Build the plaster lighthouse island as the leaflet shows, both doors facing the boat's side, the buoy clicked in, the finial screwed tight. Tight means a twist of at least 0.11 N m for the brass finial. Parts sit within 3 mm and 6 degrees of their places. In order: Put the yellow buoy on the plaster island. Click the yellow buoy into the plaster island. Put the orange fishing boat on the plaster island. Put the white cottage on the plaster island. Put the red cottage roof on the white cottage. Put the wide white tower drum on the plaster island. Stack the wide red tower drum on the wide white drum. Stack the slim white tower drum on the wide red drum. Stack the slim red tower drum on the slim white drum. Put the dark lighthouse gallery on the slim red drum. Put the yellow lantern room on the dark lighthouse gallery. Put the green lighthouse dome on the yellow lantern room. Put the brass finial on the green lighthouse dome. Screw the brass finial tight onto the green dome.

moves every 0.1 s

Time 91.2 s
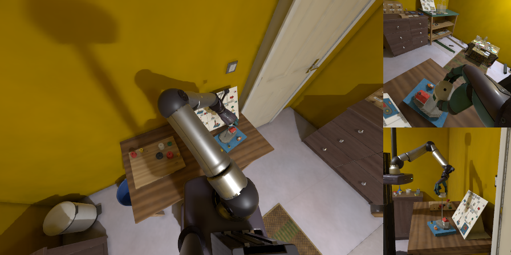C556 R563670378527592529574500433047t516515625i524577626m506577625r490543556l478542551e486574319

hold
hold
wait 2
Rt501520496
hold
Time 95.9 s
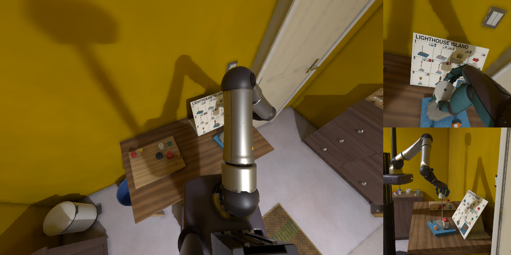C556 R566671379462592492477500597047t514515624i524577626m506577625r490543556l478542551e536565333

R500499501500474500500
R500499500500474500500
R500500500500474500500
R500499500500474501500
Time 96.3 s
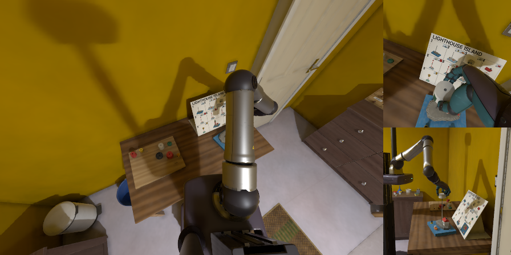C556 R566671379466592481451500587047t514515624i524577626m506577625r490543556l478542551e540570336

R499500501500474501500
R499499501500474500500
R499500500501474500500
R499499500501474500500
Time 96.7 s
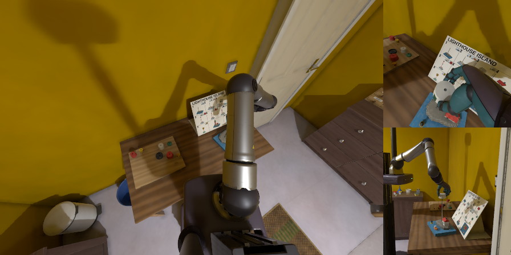C556 R566671380472592473431500572047t514515624i524577626m506577625r490543556l478542551e542574338

R499499500500474500500
R498499500500474500500
R498500500500474500500
R498500500500474500500
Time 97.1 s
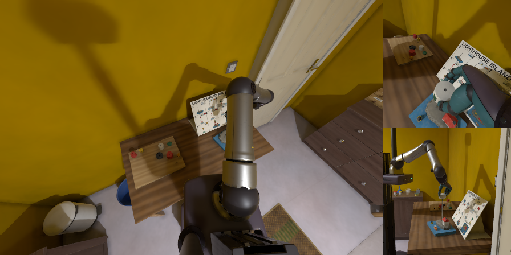C556 R566671380481592466412499547047t514515624i524577626m506577625r490543556l478542551e544579341

R499500500500475500500
R499499500500477500500
R499499499500483500500
hold
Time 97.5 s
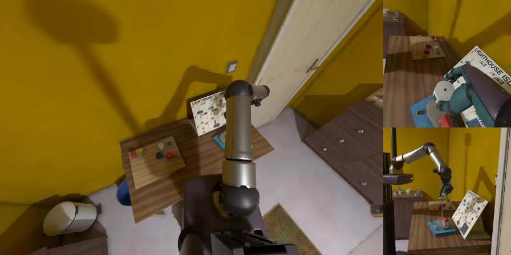C556 R566672380491592463403499523047t514515624i524577626m506577625r490543556l478542551e544583342

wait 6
R499499499
hold
hold
R499500499t503520497m501490497
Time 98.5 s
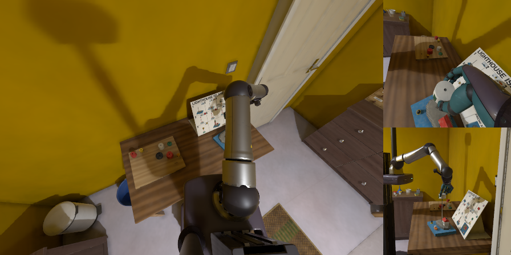C556 R566672380492592462402499519047t514515624i524577626m506577625r490543556l478542551e543584343

R500501498
R500504498
R500505498499501500500
R500506499
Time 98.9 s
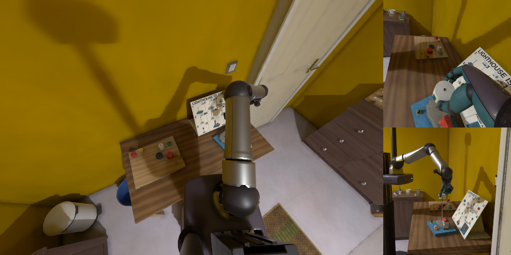C556 R566673379492592462402499520047t516515624i524577626m507577625r490543556l478542551e543585343

R500507499
R500507499
hold
R500503499
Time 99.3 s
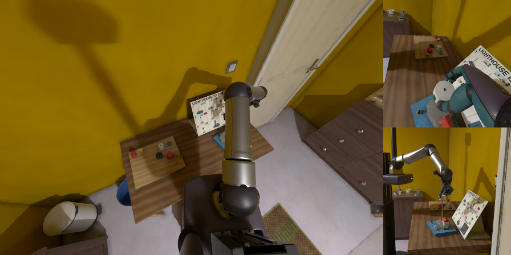C556 R566675379492592462402499520047t516515624i524577626m507577625r490543556l478542551e544586343

hold
hold
hold
R500511499
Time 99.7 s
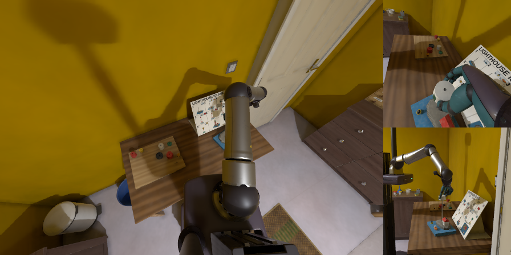C556 R566675379492592462402499520047t516515624i524577626m507577625r490543556l478542551e544586343

R500524499
R500539499
R500547499
R500552498501500500500
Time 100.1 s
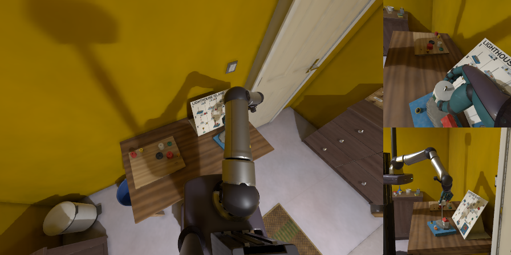C556 R566685380492592461402499520047t516515624i524577626m507577625r490543556l478542551e545593345

R500555498t500520496
R500555498
R500556499
R500555499
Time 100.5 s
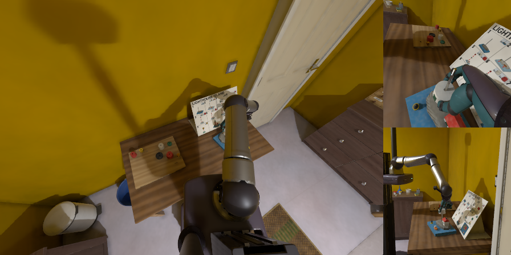C556 R566703379492592462402499520047t515515624i524577626m507577625r490543556l478542551e548605347

R500553499
R500544499
R500532499
R500519499t502519497
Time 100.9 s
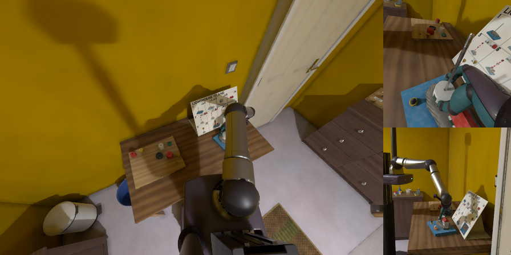C556 R566719379492592462402499520047t514515624i524577626m507577625r490543556l478542551e551617347

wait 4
Rt501510499i499495499m500495499
Rt499500500i499500500m500500501
Rt500498500i500502500m500502500
Rt500496500i500504500m500504500
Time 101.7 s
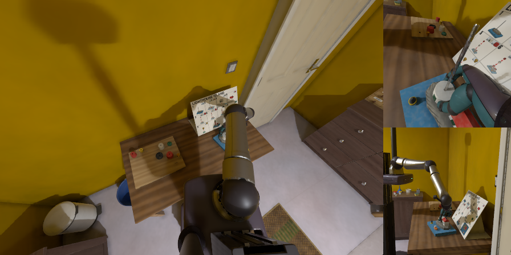C556 R566720380492592462402499520050t515513624i524578626m507578625r490543556l478542551e551619347

Rt500493500i500509500m500508500r500499502l500499501
Rm500507500r500497503l501497503
Rt500497500i500504500r500498506l500499504
Rr500499504l501499503
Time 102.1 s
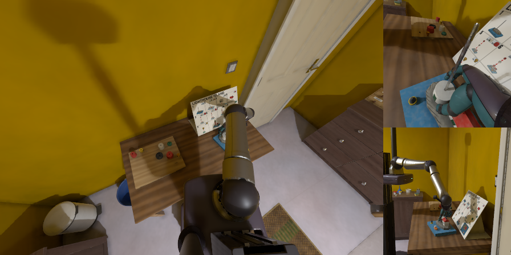C556 R566720380492592462402499520064t515507624i524586626m507586625r490540559l478540553e551619347

Rt500501500r500500503l501500506
Rr500500502
Rr500500502
Rr500500502l500500501
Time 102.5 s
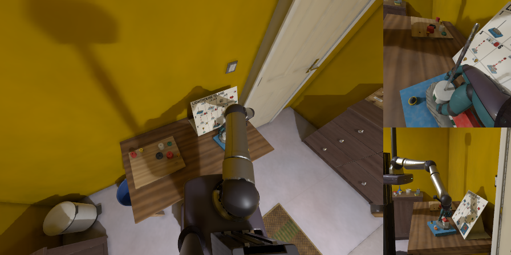C556 R566720380492592462402499520064t515508624i524586626m507586625r490540564l479540559e551619347

R499492500r500500502
R499480502r500500502
R494467509
R486456519501501500500
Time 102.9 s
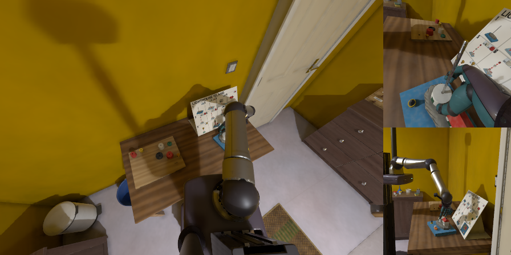C556 R565714381492592462402499520064t515508624i524586626m507586625r490540566l479539559e550615347

R471458523501503500500
R454467520501504500500
R440482508501506500500
R433494494501507500500
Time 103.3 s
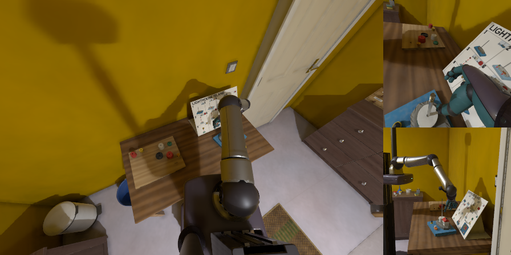C556 R551705387490593464403499525064t515508624i524586626m507586625r490540566l479539559e542606348

R431503481501507500500
R431507473500507500500
R432510467500507500500
R433511465500507500500
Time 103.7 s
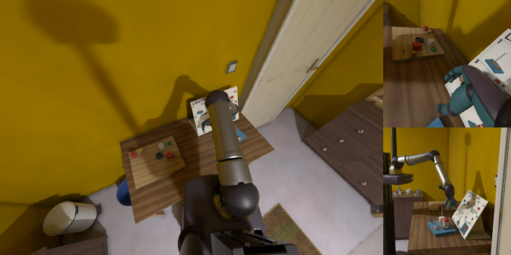C556 R529707379487593465405499532064t515508624i524586626m507586625r490540566l479539559e527597346

R434511463500507500500
R435512462499507500500
R435512461499507501500
R435511461499508501500
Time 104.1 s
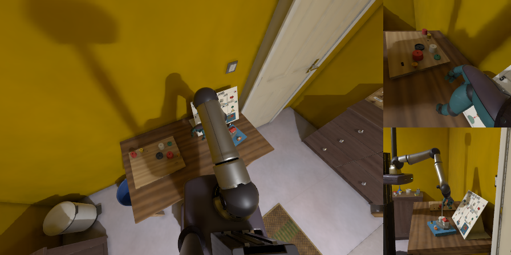C556 R509711367484593466408499540064t515508624i524586626m507586625r490540566l479539559e514591342

R436511461499508500500
R436510461499508500500
R435510462499508500500
R435510462499509501500
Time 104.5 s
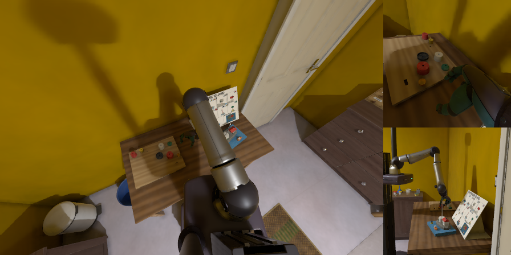C556 R488714356481592466412499548064t515508624i524586626m507586625r490540566l479539559e504588337

R434509463499509501500
R434509464499510501500
R439510468499509500500
R449510473499508500500e473504485
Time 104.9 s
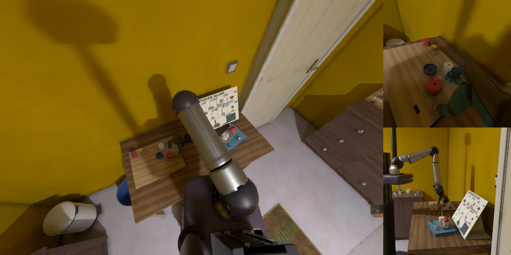C556 R467718345477592467417500556064t515508624i524586626m507586625r490540566l479539559e495586332

R463509481499506500500e478506488
R479505488
hold
hold
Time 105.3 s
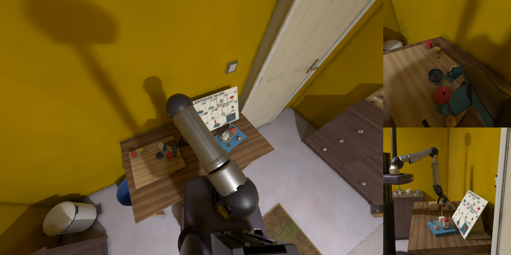C556 R460719342476591467420500560064t515508624i524586626m507586625r490540566l479539559e490588329

hold
hold
R500509499
R501517500
R501522500
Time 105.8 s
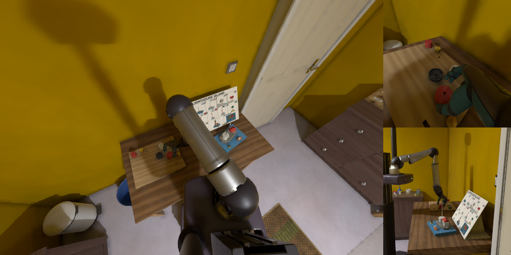C556 R460722341476591467420500560064t515508624i524586626m507586625r490540566l479539559e489590329

R501519500
R501513499
hold
hold
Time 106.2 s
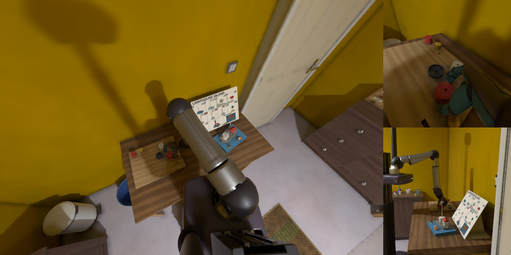C556 R460727342476591467420500560064t515508624i524586626m507586625r490540566l479539559e489595331

hold
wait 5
R502498499
hold
hold
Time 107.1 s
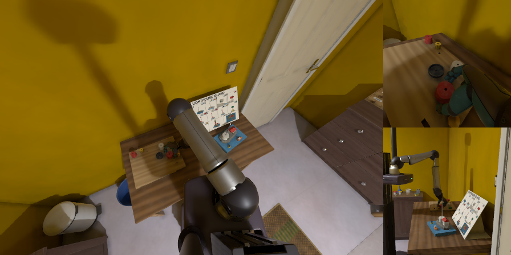C556 R460727342476591467420500560064t515508624i524586626m507586625r490540566l479539559e489595331

R501499500
hold
hold
R501500499t500505500i500496500m499495500
hold
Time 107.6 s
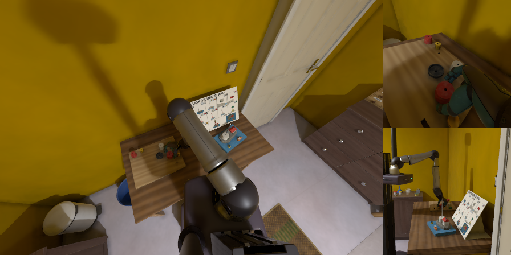C556 R460727342476591467420500560062t515509624i524585626m507585625r490540566l479539559e489595331

Rt500505500i500496500m500495500
Rt500504500i500495500m500495500
Rt500504500i500495500m500495500
Rt500504500i500495500m500495500
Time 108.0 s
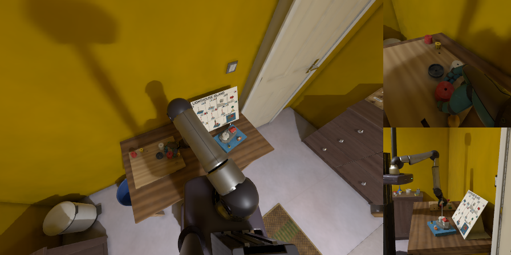C556 R460727342476591467420500560049t515515624i524579626m506578625r490540566l479539559e489595331

Rt500504500i500494500m500495500
Rt500504500i500494500m500495500
Rt500499500i500497500m500501500
R501499499t500507499i499497499m500498499
Rt501515497i499494498m500494498r500500497l500500498
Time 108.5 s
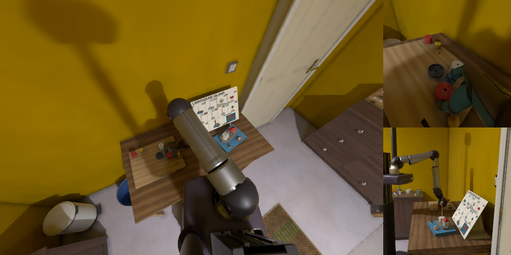C556 R460727342476591467420500560045t515515625i524574626m506576626r490540566l479539559e489595331

Rt502520496i499491498m500491497l501500497
R502492500r500500497
R504480501500501501500t501519497i499490499m500490498r500500497l501501498
R513466504500503501500i499490498l500500498
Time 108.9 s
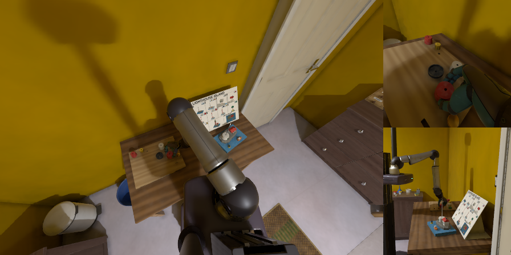C556 R460726342476591467420500560042t515518624i524574625m506575625r490540562l479539556e489593331

R526454509499505500500r500500497l500500498e516459495
R539449514499507500500
R549448518498508500500t502519496r500501497l500501498
R554451520498509500500
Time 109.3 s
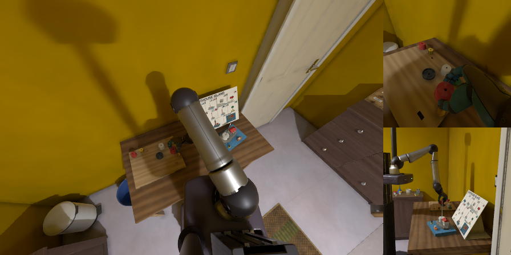C556 R468713345474591468423500564041t515518624i524573625m506574625r490540559l479540554e496580329

R558454521498509500500
R561456521498509500500r500501498l500501498e534467496
R563458521498509501500
R564459520498509501500
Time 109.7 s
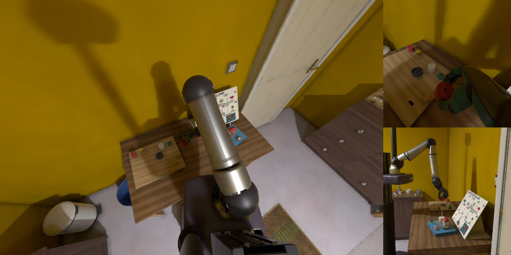C556 R488697353470590470431501572041t515518624i524574625m506574625r490541556l478541551e507568329

R564461519499510501500r499502499
R565462519499510500500
R566463519499510500500
R567465519499510500500
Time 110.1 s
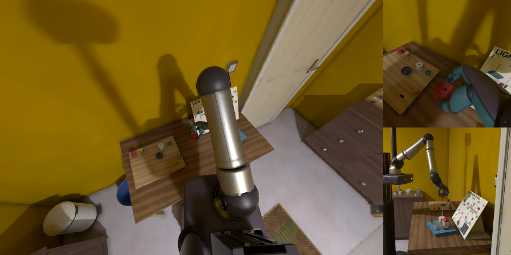C556 R507685360466590472439502579041t515518624i524574625m506574625r490543556l478542551e517560327

R568467519500510500500
R569469518500510500500e526491498
R570472519501511499500
R571476519501512499500
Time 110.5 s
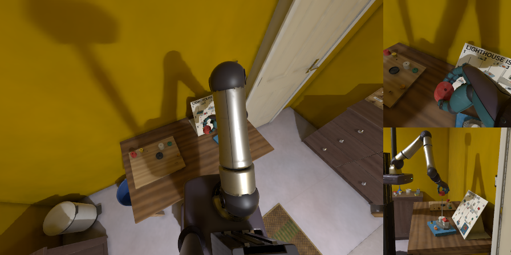C556 R528675366464590476448502586041t515518624i524574625m506574625r490543556l478542551e526557326

R572479520501513499500
R572484520501514499500
R573490521502514499500
R567496520502512499500
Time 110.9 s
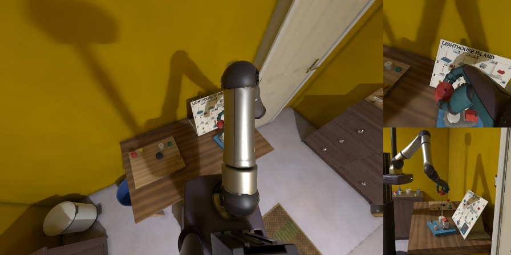C556 R551669374462591483461501592041t515518624i524574625m506574625r490543556l478542551e535558328

R558502517502509499500
R542505512501506499500
hold
R511502502
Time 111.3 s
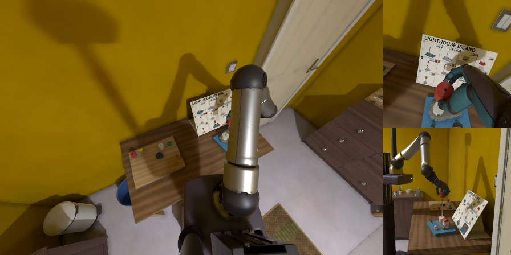C556 R566671379461591487469500595041t515518624i524574625m506574625r490543556l478542551e543563331

hold
hold
hold
hold
R499501499500500498500
